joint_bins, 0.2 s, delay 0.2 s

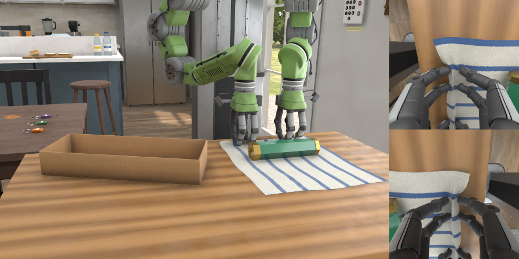R joints -28 -51 69 92 124 142 -28, 306 -78 13, 0 0 -100, -100 -1 0, 14, tips 19 -17 144, 18 14 144, -18 14 144, -18 -14 144. L joints -29 -45 61 97 119 149 -31, 307 71 13, 1 0 -100, 100 1 1, 15, tips 19 16 145, 18 -15 144, -18 -14 144, -18 15 144. Torso joints 701. Base. Camera 1277 -434 340, -94 20 -28, 21 98 0

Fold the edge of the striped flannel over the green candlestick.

133 138 132 119 112 150 106 0 128 129 128 128 127 128 128 127 128 128 129 128 134 126 149 108 123 137 115 0 128 127 128 128 129 128 128 129 128 128 127 128 135 128 128 128
